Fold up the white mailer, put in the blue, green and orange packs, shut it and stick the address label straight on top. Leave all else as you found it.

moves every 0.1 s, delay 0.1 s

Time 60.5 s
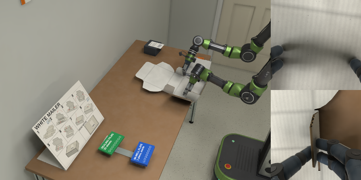C539 R587804679475596511541500591000t500492645i512507646m488506646e690757660 L589816637475597507540503592103t500562645i512443646m488441646e662760562

R525516483504503508500 Lt500498501
R524522483504503507500 Lt500497501
R520527486503503505500 Lt500496501m500502501
R515529489502502504500 Lt500495501
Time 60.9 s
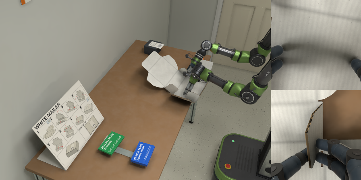C539 R593807674465592517545500590000t500491645i512508646m488505645e703761655 L589816637475596507539504592104t500563645i512443646m488441646e662760562

R510530493501501502500 Lt500494502m500502501
R506528496 Lt500493502
R503522498 Lt500492502m500503501
Rt500511495i500484493m500498499 Lt500494502i500501501m500503501
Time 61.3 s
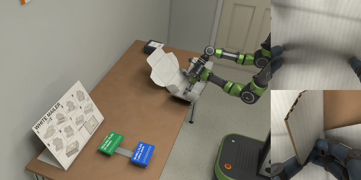C539 R596816672463591519546500589000t500498642i512503645m488499642e707762654 L589816638475597507539503592103t500562645i512443646m488441646e662760562

Rt500509495i500490496 Lt500491502i500505501m500506501
Lt500485502i500509501m500510501
Rt500510495 Lt500479501i500513500m500515501
Lt500478501i500511500m500516501
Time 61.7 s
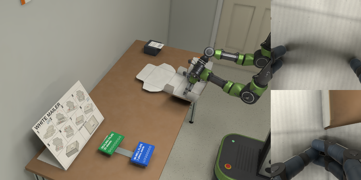C539 R596816672463591519545500589000t500497642i512502645m488499642e707762654 L588816638475596507539503592094t500558645i512451647m488444647e661760562

Lt500483501i500504500m500512501
Lt500492501i500498501m500506501
R501501499t500506497i500493497m500500501 Lt500499501i500493500m500501501
R501492501499501497500t500500499i500500499m500506503 L500510497497500501500t500501501i500492500m500499501
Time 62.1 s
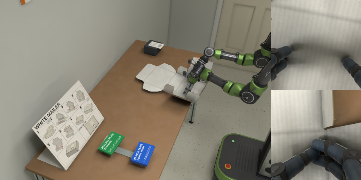C539 R596816672463591518545500589000t500497642i512502645m488500642e707762654 L588815638474596507539503592083t500551646i512453648m488449647e661760562

R501481504497502495500t500486502i500512501m500517505 L500512497t500503500i500493499m500498500
R501474508496502493500t500477502i500522501m500523504 L500512497497500501500t500503500i500495499m500496500
R501473512496502492500t500477502m500523503 Lt500504500i500496499
R500477515496501491500t500487501i500514501 Lm500495500
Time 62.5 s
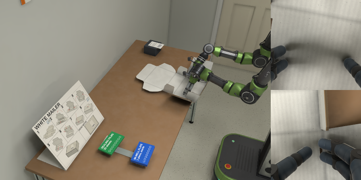C539 R596809674470594516547500588025t500478645i512519646m488520646e703761655 L588815637474596507539504592087t500552645i512446647m488449647e661760562

R498482517495501491500 Lt500504500i500498500
R491487519495500491500m500502500 Lt500505500m500494500
R484493519495500492500i500501500
R479498518496500492500 Li500499500
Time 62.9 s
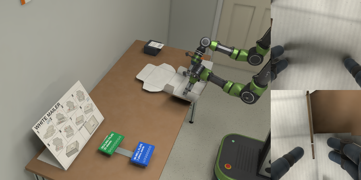C539 R594804680479597511547500588036t500473645i512525647m488526647e694758660 L588816637474596507539504592089t500553645i512444647m488449647e661760562

R477501516497500493500t500501501m500499500
R483501512498500495500
Rt500501500
R497500502
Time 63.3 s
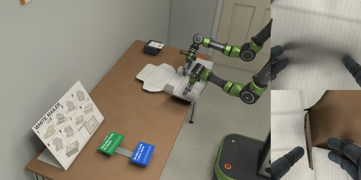C539 R589805684486599508547500588035t500474646i512526647m488526647e685754664 L588816637474596507539504592089t500553645i512444647m488448647e661760562

hold
Lt500505500
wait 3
R500501501
hold
hold
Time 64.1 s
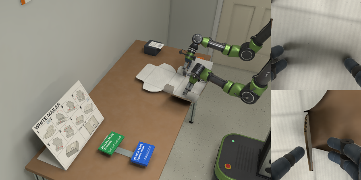C539 R588805684486599508548500588034t500474645i512526647m488525647e684754664 L588816637474596507539504592090t500553645i512444647m488448647e661760562

R500501500
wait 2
R498500497t500504500i500495500m500495500
R497499495
R496499493t500504500i500495500m500495500
